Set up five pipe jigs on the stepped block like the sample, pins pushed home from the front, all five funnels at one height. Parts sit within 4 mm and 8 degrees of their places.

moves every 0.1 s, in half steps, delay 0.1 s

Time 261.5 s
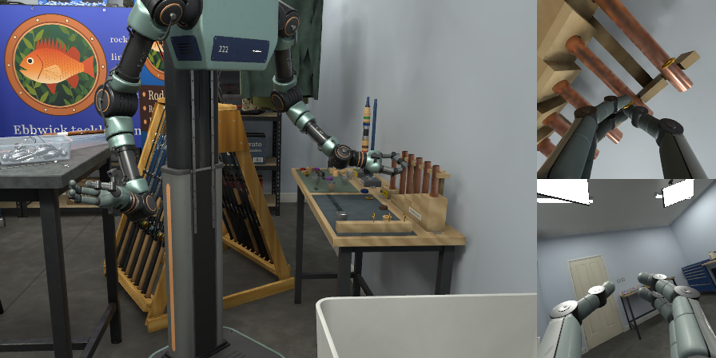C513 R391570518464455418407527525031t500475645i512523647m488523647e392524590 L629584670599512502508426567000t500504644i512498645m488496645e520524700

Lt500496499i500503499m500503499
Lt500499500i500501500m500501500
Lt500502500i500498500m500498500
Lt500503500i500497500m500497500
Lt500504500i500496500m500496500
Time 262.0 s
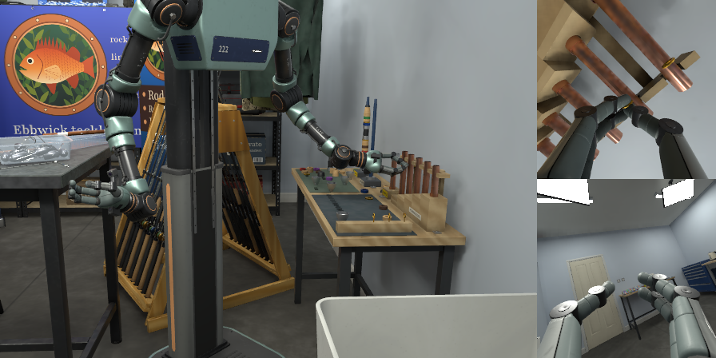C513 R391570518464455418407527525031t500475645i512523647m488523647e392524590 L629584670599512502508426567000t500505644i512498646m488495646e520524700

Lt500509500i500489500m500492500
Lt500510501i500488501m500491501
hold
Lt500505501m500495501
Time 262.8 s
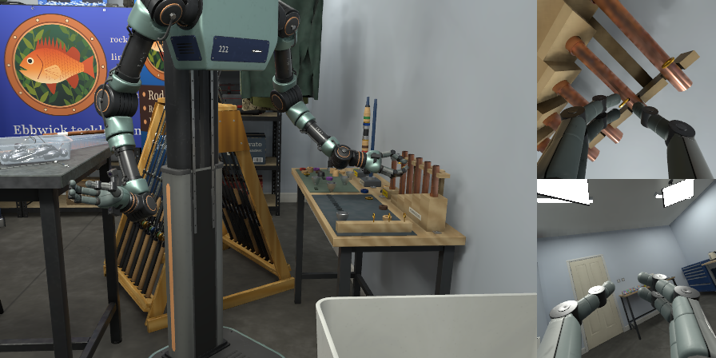C513 R391570518464455418407527525031t500475645i512523647m488523647e392524590 L628584670599512502508424564016t500517645i512484647m488484647e519525700

L475502497531500503500
L477506496536500503500
L483514496539500502500
L490520496537500500500
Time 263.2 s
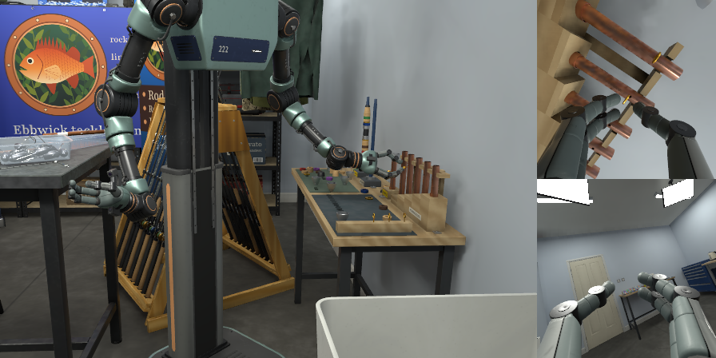C513 R391570518464455418407528525031t500475645i512523647m488523647e392524590 L624585670599513506509412547017t500518645i512484647m488484647e516525699

L494522496538500502500
L496520495536500503500
L499518496530500501500
L504512500522498500500
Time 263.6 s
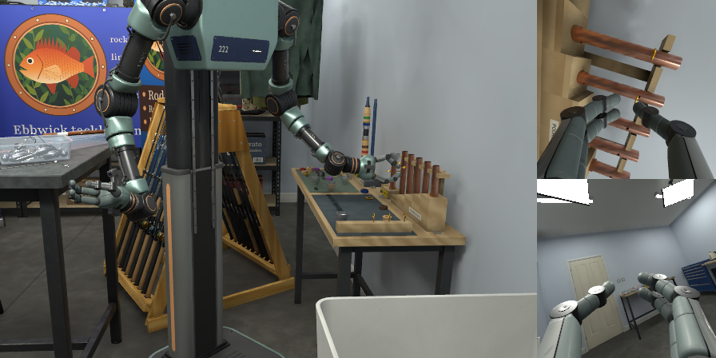C513 R391570518464455418407527525031t500475645i512523647m488523647e392524590 L622590669599512509510402518017t500518645i512484647m488484647e515529693

L510502504
L514496507503500501500
L513494506
L508496503
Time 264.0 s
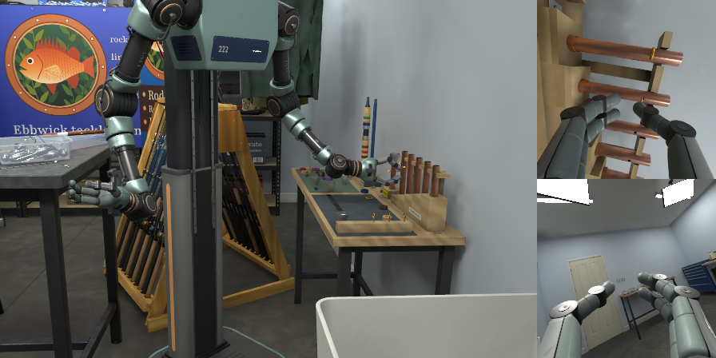C513 R391570518464455418407527525031t500475645i512523647m488523647e392524590 L624591670599511511510401510017t500518645i512484647m488484647e517529692

hold
hold
hold
L491500499
L481500497
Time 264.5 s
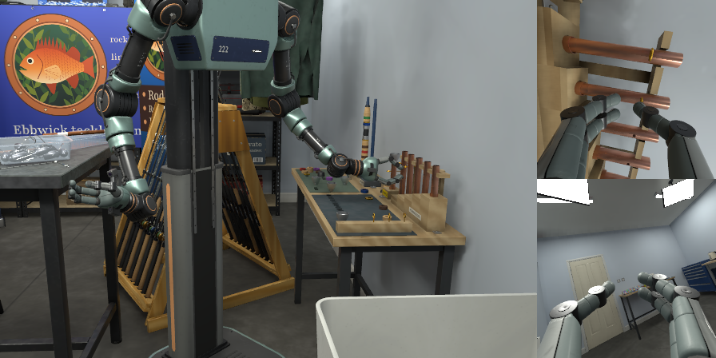C513 R391570518464455418407527525031t500475645i512523647m488523647e392524590 L625591670599511511510401511017t500518645i512484647m488484647e517529693

L472502490497496503500
L467504483493492509500
L471508471489488515500
L479514459485484521500
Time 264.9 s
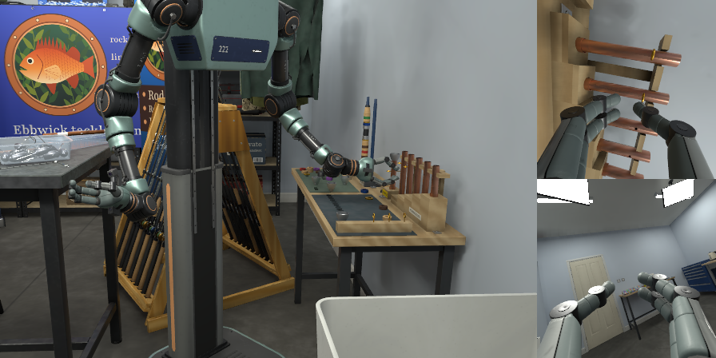C513 R391570518464455418407527525031t500475645i512523647m488523647e392524590 L619592668598515513513402514017t500518645i512484647m488484647e513529693

L484516450482484524500
L486516449481486527500
L486514448481486529500
L484514450481486527500
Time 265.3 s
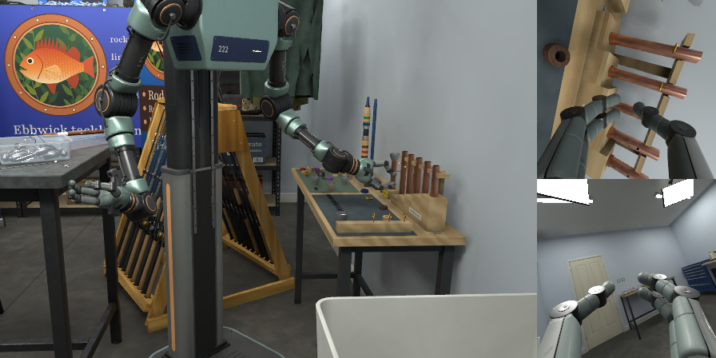C513 R391570518464455418407528525031t500475645i512523647m488523647e392524590 L615596659591535521528408529017t500518645i512484647m488484647e510532688

L485512452481486527500
L484510455481486529500
L486510454482486531500
L485510457482488531500
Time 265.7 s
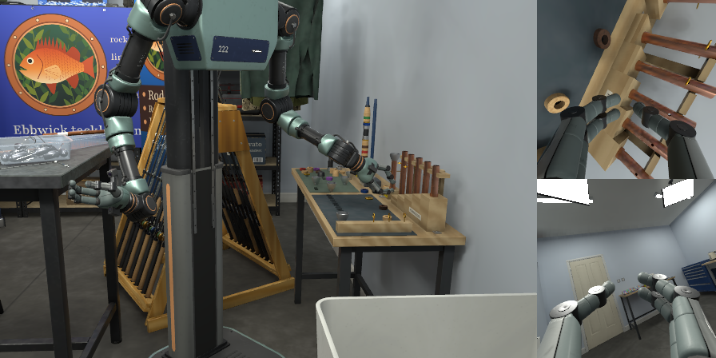C513 R391570518464455418407528525031t500475645i512523647m488523647e392524590 L611599648579556524542421545017t500518645i512484647m488484647e511534682

L485506457482488531500
L484504459482488531500
L483502457482488531500
L484500459482490531500
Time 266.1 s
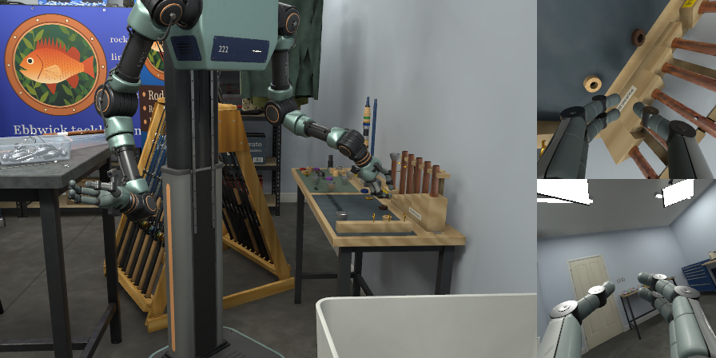C513 R391570518464455418407527525031t500475645i512523647m488523647e392524590 L607601638561576522554440559017t500518645i512484647m488484647e515536677

L483498457482490531500
L481498458482490531500
L479498457482490531500
L479498457483490533500
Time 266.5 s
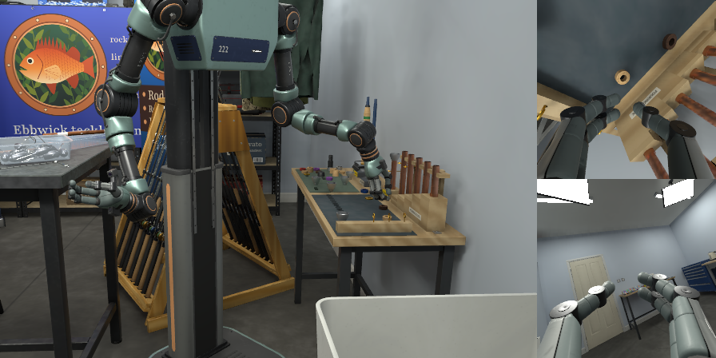C513 R391570518464455418407527525031t500475645i512523647m488523647e392524590 L603601629541590515560461570017t500518645i512484647m488484647e522536673

L479500457483490533500
L479504457482490531500
L477506458482490531500
L474506457482490531500
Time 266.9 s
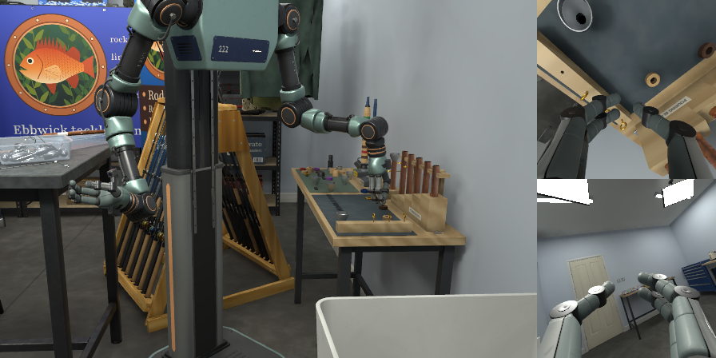C513 R391570518464455418407527525031t500475645i512523647m488523647e392524590 L597602619517598504561486578017t500518645i512484647m488484647e529536669

L474508457481490529500
L477506459483492526500
L483502468488494520500
L488500481492496512500
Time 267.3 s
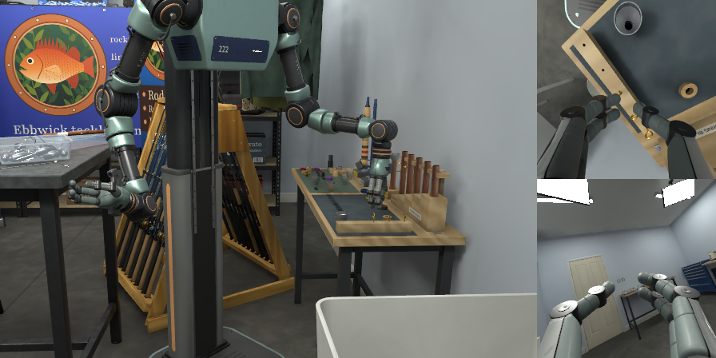C513 R391570518464455418407527525031t500475645i512523647m488523647e392524590 L592604609495600492556509582017t500518645i512484647m488484647e534536665

L494500491
hold
L498498501
hold
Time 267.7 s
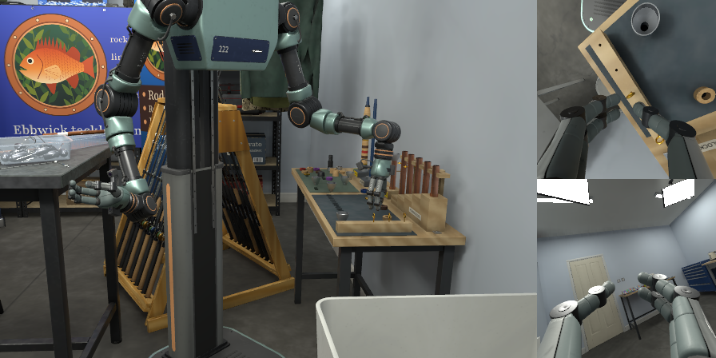C513 R391570518464455418407527525031t500475645i512523647m488523647e392524590 L590604606490599488554515583017t500518645i512484647m488484647e535535663

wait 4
L499500503
hold
hold
hold
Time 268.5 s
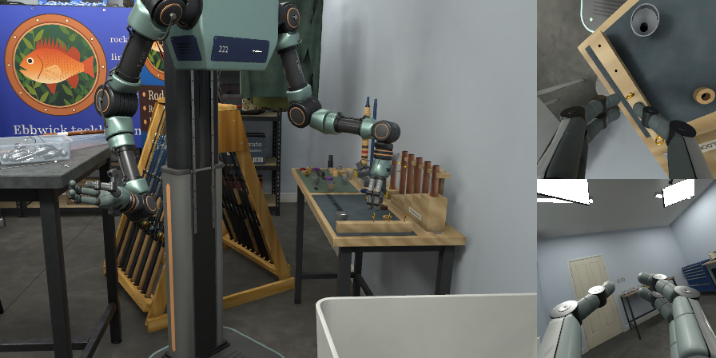C513 R391570518464455418407527525031t500475645i512523647m488523647e392524590 L590604607490599488554515583017t500518645i512484647m488484647e535535664

L500506500501500502500
L501516502
L501526502500502500500
L501530502
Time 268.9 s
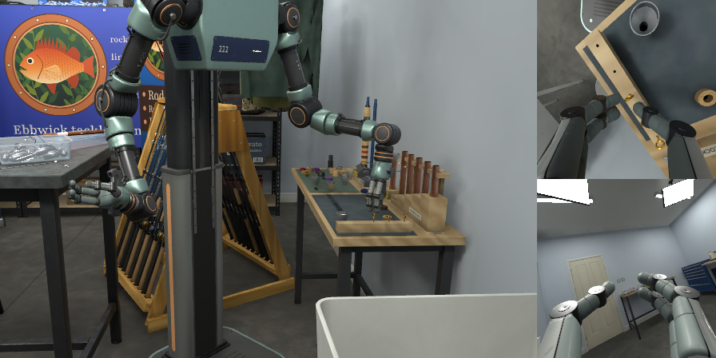C513 R391570518464455418407527525031t500475645i512523647m488523647e392524590 L590607607489599489554515583017t500518645i512484647m488484647e535535663

L498524501
L500514500
hold
hold
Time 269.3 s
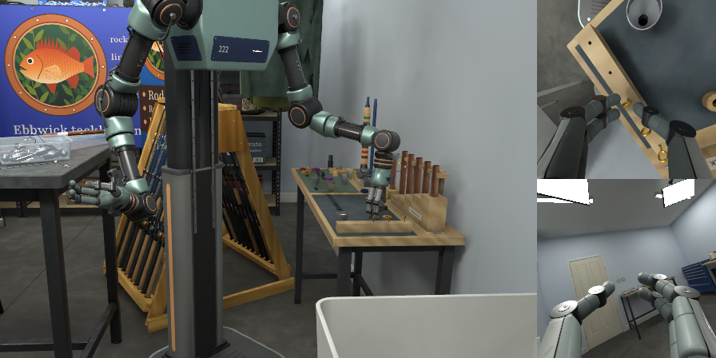C513 R391570518464455418407527525031t500475645i512523647m488523647e392524590 L590612607489599489555515582017t500518645i512484647m488484647e535536661

hold
Lt500495500i500505500m500505500
hold
Li500505500m500505500
Lt500495500i500506500m500505500
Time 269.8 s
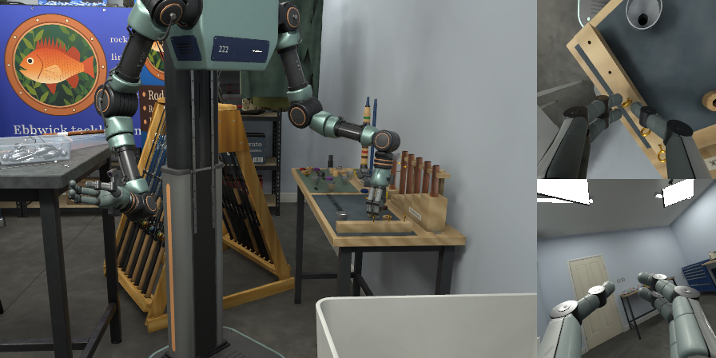C513 R391570518464455418407527525031t500475645i512523647m488523647e392524590 L590612607489599489555515582009t500514645i512487647m488488647e535536661

Lt500495500i500505500m500505500
Li500505500m500505500
Lt500495500i500505500m500505500
Lt500499499i500502499m500501499
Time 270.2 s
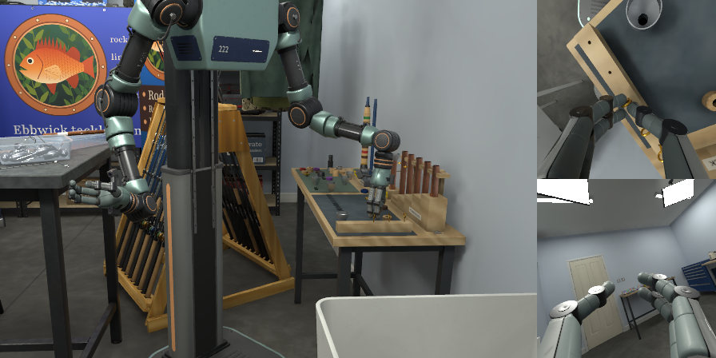C513 R391570518464455418407527525031t500475645i512523647m488523647e392524590 L590612607489599489555515582000t500509645i512493647m488493647e535536661

L498496501t500495498i500504498m500504498
L498490501t500492496i500507497m500507497
L501476502t500490496i500508497m500508497
L501458502
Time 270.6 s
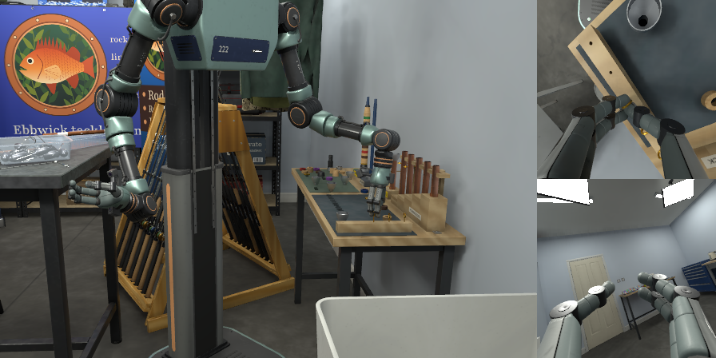C513 R391570518464455418407527525031t500475645i512523647m488523647e392524590 L590609607490599489555515582000t500504644i512497645m488497645e535536662

L502452506502500495500
L505458513504500488500
L510468520506500478500
L517478526507500469500
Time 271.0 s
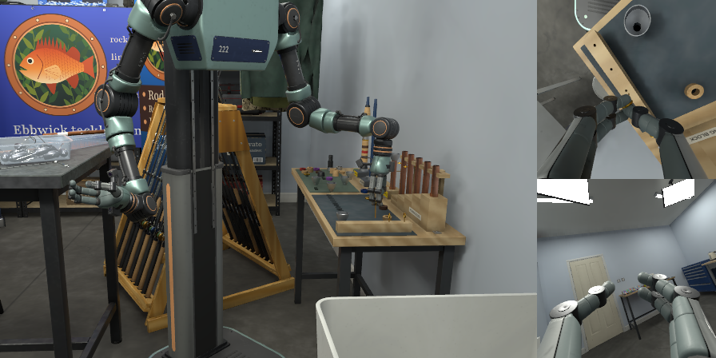C513 R391570518464455418407527525031t500475645i512523647m488523647e392524590 L592601609496599490555510583000t500504644i512498645m488497645e534535665

L518486529507500465500
L519490531509500464500
L516492530509500464500
L516494530509500462500
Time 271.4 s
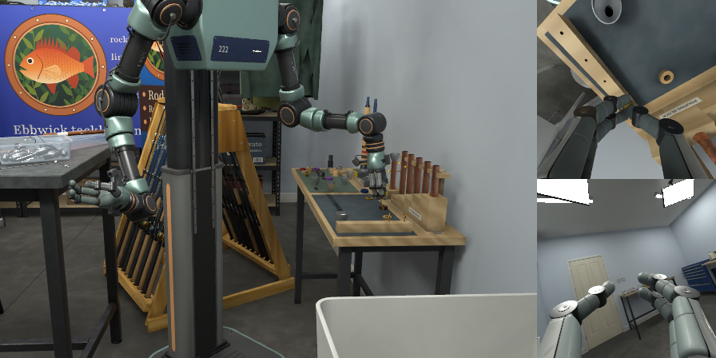C513 R391570518464455418407527525031t500475645i512523647m488523647e392524590 L596598615523597497555490583000t500504644i512498645m488497645e527536671

L516494530507502463500
L515496533507502463500
L513498533507502463500
L515496533508502460500
